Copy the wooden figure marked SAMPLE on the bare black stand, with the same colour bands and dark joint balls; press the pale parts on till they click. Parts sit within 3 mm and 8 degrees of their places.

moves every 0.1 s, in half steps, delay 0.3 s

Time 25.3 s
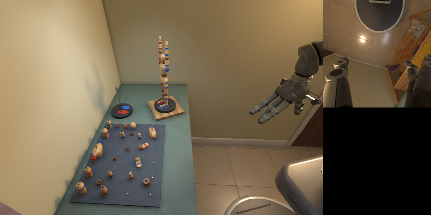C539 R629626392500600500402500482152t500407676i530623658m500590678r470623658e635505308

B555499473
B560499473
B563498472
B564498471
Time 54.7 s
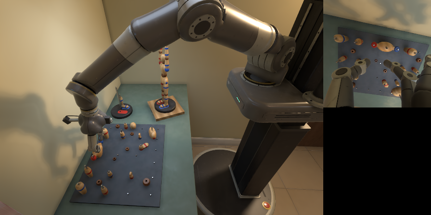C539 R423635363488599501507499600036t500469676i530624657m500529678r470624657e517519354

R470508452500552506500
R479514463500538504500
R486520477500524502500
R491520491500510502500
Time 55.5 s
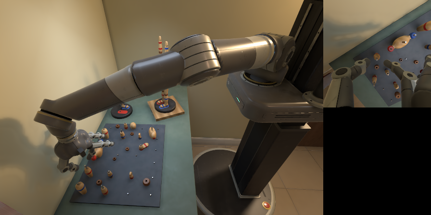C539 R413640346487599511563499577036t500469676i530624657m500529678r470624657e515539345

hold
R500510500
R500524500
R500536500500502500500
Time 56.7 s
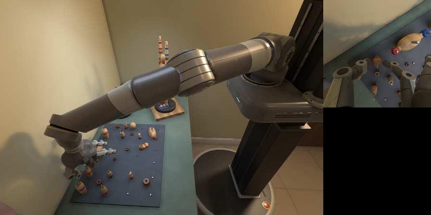C539 R413652347487598511563500577026t500474676i530624657m500523678r470625657e514547345

Rt500501499m500498499
Rt500509497i500497503m500485494r500497503
R500500500t500517493i500493506m500473488r500493506
R500492500t500523490i500493506m500466483r500493506
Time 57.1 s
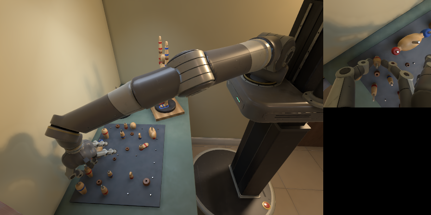C539 R413652347487598511564500577020t500477676i530624657m500520679r470625657e514547346

R500482500i500492506r500492506
R500470500t500523490i500492506m500467483r500492506
R500466500i500492506r500492506
R500476500i500492505m500466483r500492505
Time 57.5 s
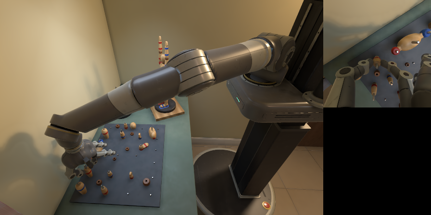C539 R413651347487598511564500577016t500479675i530617663m500518678r470617663e514546345

Rt500522491i500492505r500492505
R500500502500500500500i500492505r500492505
Ri500492505r500492505
R504498502
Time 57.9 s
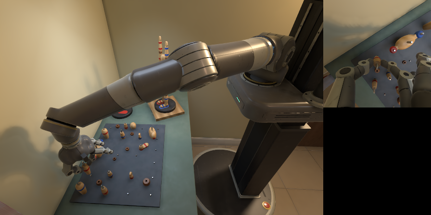C539 R413646346487598511564500577016t500479675i530607670m500518678r470607670e515542345

R515498509500498500500e511486487
R529494518500494500500
R553490534500492500500
R573488545500490500500
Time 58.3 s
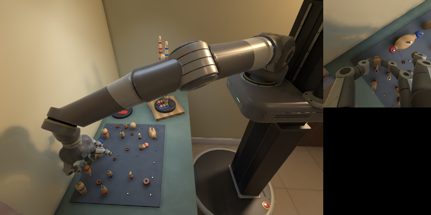C539 R415646347487598511563500578016t500479675i530600675m500518678r470600675e516541344

R588484556502488498500
R599484559502488498500
R603484563502486498500
R607484566502486496500
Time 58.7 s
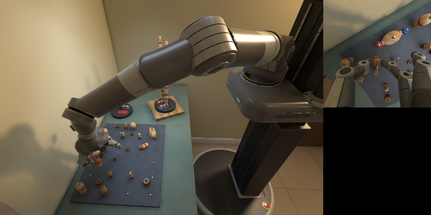C539 R429644357485598510557500582016t500479675i530599675m500518678r470599675e523524340

R607484568502486496500
R603488565502486496500
R586496554502488498500
R561508540502492498500
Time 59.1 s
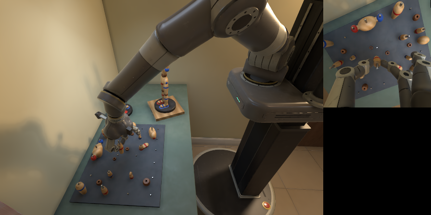C539 R453640372485598509547499588016t500479675i530599675m500518678r470599675e532504346

R534516522
R513516509
R502512502
hold
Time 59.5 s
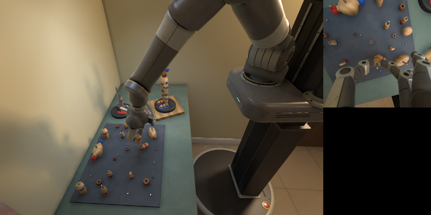C539 R467641381485599508541498591016t500479675i530599675m500518678r470599675e534495353

hold
hold
R500504500502500498500
R498510500504500498500
R498514500
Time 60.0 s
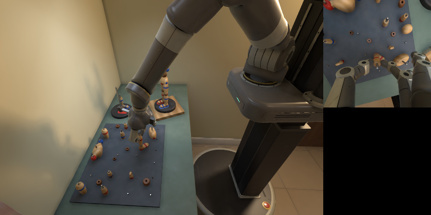C539 R467643381486599509541498591016t500479675i530599675m500518678r470599675e533496353

R500512498
R502512500
R500510500
R500506500
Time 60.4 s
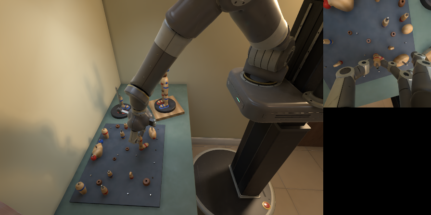C539 R467645381487599510541496591016t500479675i530599675m500518678r470599675e532499351

hold
hold
hold
R500506500
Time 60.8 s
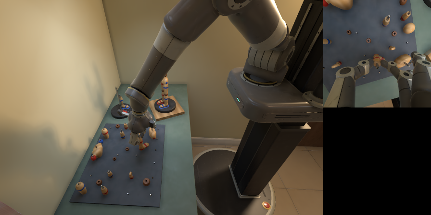C539 R467647381487599511541496591016t500479675i530599675m500518678r470599675e531500351

R500510500
R500512500
R500518500
R502522500500498500500
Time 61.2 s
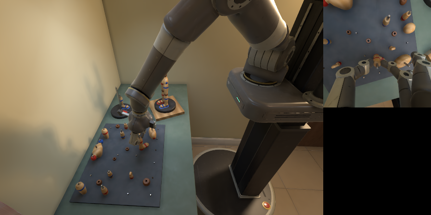C539 R467647381486599510541496591016t500479675i530599675m500518678r470599675e531500351

R502522500
R502524500
R502522500
R502512500
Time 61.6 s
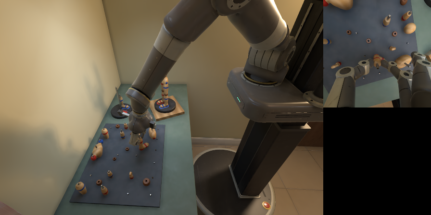C539 R467648381485598510541497591015t500480675i530599675m500519678r470599675e530500352

R502502502
R500490502
R500478500
R500466500
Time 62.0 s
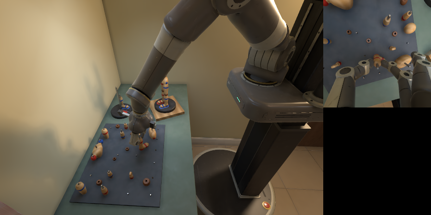C539 R467647381486598510541496591015t500480675i530599675m500519678r470599675e531500352

R500466500
R500478500
hold
hold
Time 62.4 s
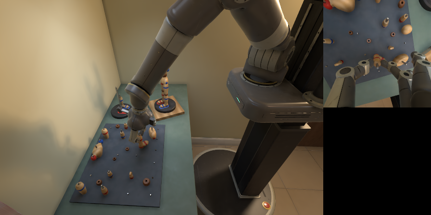C539 R467641381486598510541496591016t500480675i530599675m500519678r470599675e534496351

hold
R500488500
R498476502500502500500
R493464513500504500500
R484458527500510500500
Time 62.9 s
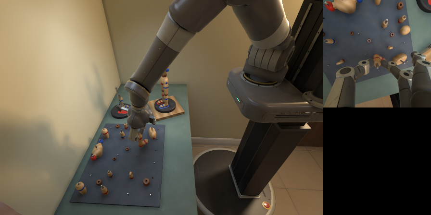C539 R467640381486599510541496591016t500480675i530599675m500519678r470599675e535495351

R470466556500518500500
R456478581500526500500
R445488600500532500500
R442494609500534500500
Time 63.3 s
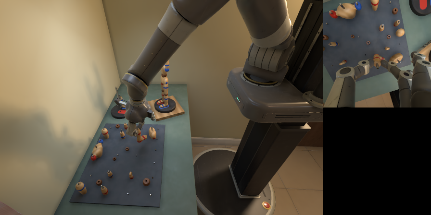C539 R464632385486598511546496589016t500480675i530599675m500519678r470599675e536493352

R440498613500534502500
R440498613500534502500
R440496613500536502500
R440496611500536502500
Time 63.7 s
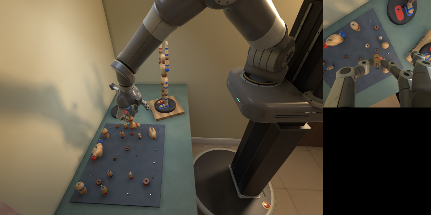C539 R452630407490598514566496575016t500480675i530599675m500519678r470599675e524501360

R440498611500534502500
R442500609500532502500
R453512592500528502500
R463524569500522502500
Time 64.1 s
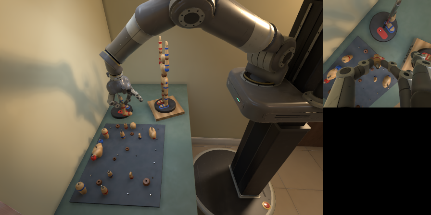C539 R438629432494598516584497554016t500480675i530599675m500519678r470599675e511515372

R477536540502514504500
R489544519
R496536504500500502500
R500522500
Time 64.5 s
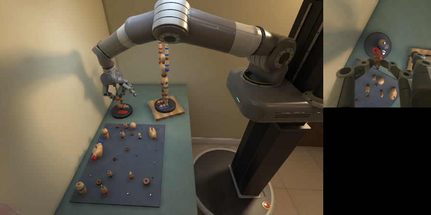C539 R428633451497598517593496536016t500480675i530599675m500519678r470599675e503528384

R500512500
R500504498
hold
hold
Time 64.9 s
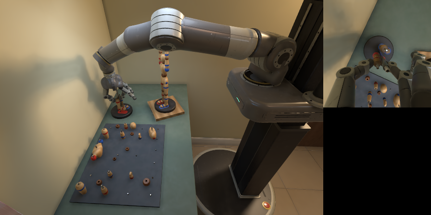C539 R428640452497598517594497535016t500480675i530599675m500519678r470599675e502531385

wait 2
R500504500500502500500
R500510500
R500512500
R498510500
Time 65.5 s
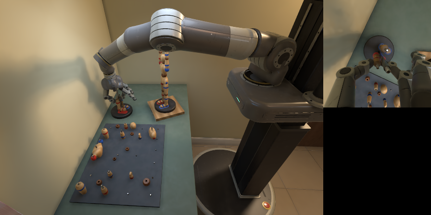C539 R428640452496598517594497535016t500480675i530599675m500519678r470599675e502532385

R500510498
R500512498
hold
hold
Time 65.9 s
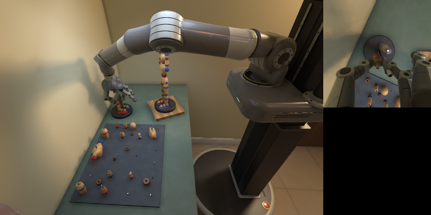C539 R427642452496598518594497534016t500480675i530599675m500519678r470599675e501533385

hold
hold
hold
R500504500
R500510500
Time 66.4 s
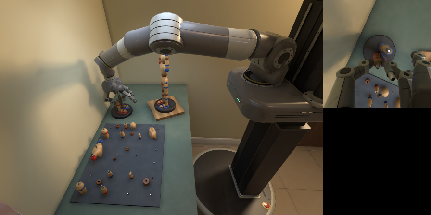C539 R427644451496598518594497534016t500480675i530599675m500519678r470599675e501534386

R500512500
R502516500
R502520500
R502524500
R500524500
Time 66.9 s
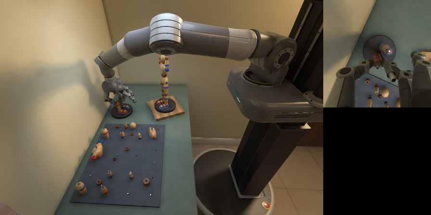C539 R427644452496598518594498534016t500480675i530599675m500519678r470599675e501534386

R500520500500500498500t500519492i500500499m500468485r500500499
R500510500t500516494m500472488
R500498500t500514495i500499500m500475490r500499500
R500496500t500513495i500496502m500477491r500496502
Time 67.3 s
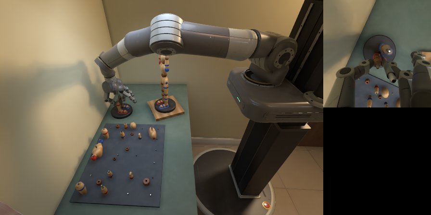C539 R427644452496598518594498534015t500480675i530599675m500519678r470599675e501535386

R500498500t500512496m500479492
Rt500511496m500481493
Rt500510496m500483493
Rt500509497i500499500m500484494
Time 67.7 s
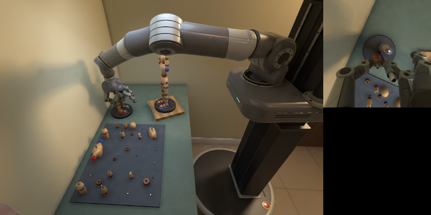C539 R427644452497598518594497534016t500479675i530597676m500519678r470597676e501534386

Rt500508497m500485494
hold
R500498498m500486495
Rt500508497
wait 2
Rt500504499m500493498
Rt500499500m500499500
Rt500498500m500501500
Rt500497500m500502500
R500500500t500496500m500503500
Rt500496500i500509496m500505499r500508496
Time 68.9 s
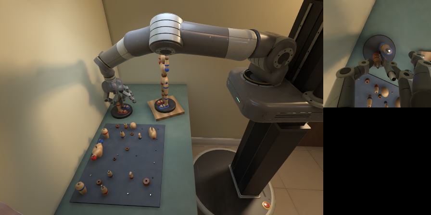C539 R427644451497598518594497534019t500478676i530594676m500521679r470595677e501534385

Ri500519490m500504499r500517491
Rt500498500i500520489m500502499r500518489
Ri500516489r500515490
Rt500499500i500511492r500511491
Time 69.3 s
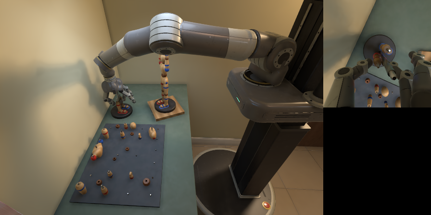C539 R427644451497598518594497534027t500474676i530599674m500525678r470599675e501534385

Ri500509493r500511491
Ri500507494
Rr500505496
hold
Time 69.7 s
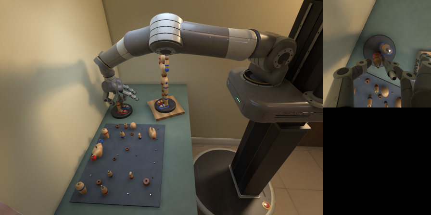C539 R427644451497598518594497534029t500473676i530619662m500526678r470618663e501534385

Ri500503497
R500494500
R500482500
R501472492500498500500
R502470478496494498500
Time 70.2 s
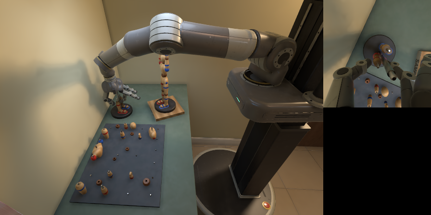C539 R427644451497598518594497534030t500473676i530622659m500526678r470625657e501534385

R501484454492488497500
R503512428488482495500
R506532415486480495500
R504538419486480497500
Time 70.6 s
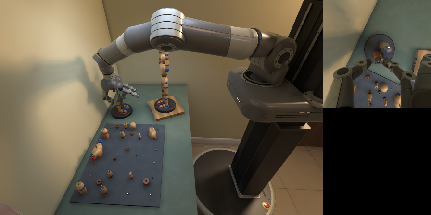C539 R427638448497599516593497538030t500473676i530622659m500526678r470624657e503529383

R503534438490484497500
R503526458492488497500
R502516474
R501506490498498500500
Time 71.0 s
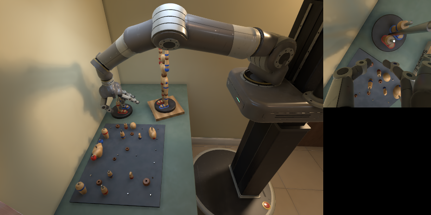C539 R429645430498600506586499551030t500473676i530622659m500526678r470624657e503529380

hold
hold
Rt500496501m500503501
Rt500481506m500519505
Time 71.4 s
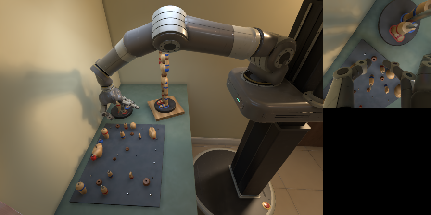C539 R429648425499600503583499555030t500473676i530622659m500526678r470624657e503529380

Rt500458506m500540505
Rt500443500m500555500
Rt500452495m500542496
Rm500527494
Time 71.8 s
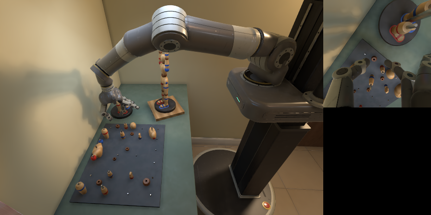C539 R429648425499600503583499555065t500456681i530622659m500544683r470624657e503529380

Rt500486495
hold
hold
Rm500501500
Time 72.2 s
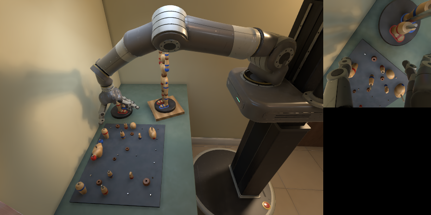C539 R429648425499600503583499555152t500410677i530622659m500588679r470624657e503529380

R500502498m500501500
R500504498
R500506496498498500500
R502506494
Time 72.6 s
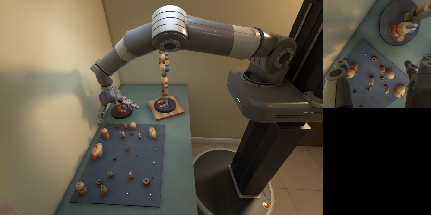C539 R429648425499600503583499555152t500407676i530622659m500590678r470624657e503529380

R502508496t500505500i500502498m500495500
R500508494500498500500t500512500m500488500
R500508494t500512500m500488500
R502508494498498498500t500510500i500503497m500489500
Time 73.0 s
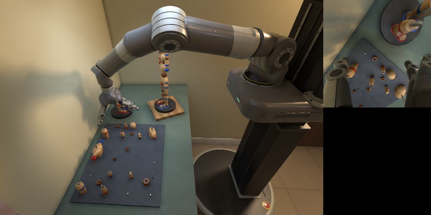C539 R429649424499600502583500556152t500407676i530622659m500590678r470624657e503530380

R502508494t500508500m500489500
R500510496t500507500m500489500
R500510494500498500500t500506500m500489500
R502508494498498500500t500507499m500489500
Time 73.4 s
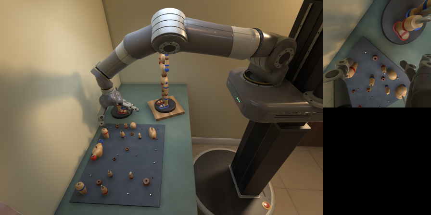C539 R429651423500600501582499557128t500422676i530621660m500574678r470624657e503531380

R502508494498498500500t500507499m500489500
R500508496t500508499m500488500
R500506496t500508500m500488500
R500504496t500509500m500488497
